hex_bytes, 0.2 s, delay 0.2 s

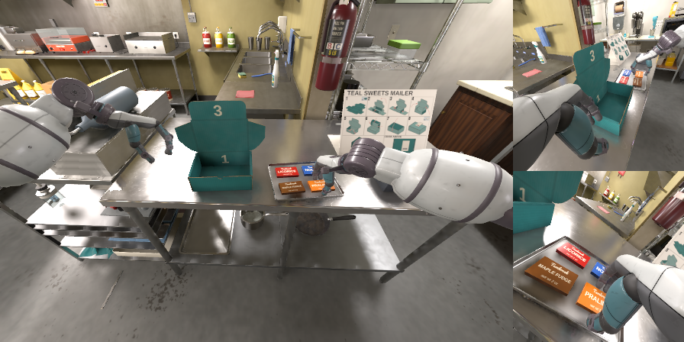R 254 522 506, 0 100 2, -10 -2 99, 60, tips 21 18 153, 29 98 154, 6 99 154. L -336 380 512, 31 91 -29, -68 0 -73, 41, tips 21 -27 154, 29 -88 155, 6 -89 154. Base. Head 0 42. Camera 551, 0 67 74, 100 0 0

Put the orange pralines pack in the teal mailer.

8067BA7D38008008007D8800800800800800800800800800800800800800800800A81800800800800800800800800800800800800800800
